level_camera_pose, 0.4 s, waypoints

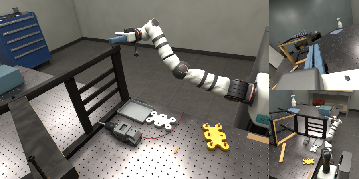R -128 270 808, -78 -9 -62, -63 15 76, 3. Camera 627, -5 56 82, 100 10 0
R468567452422491438437515576003

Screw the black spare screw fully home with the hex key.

R468568452421492440439515578000
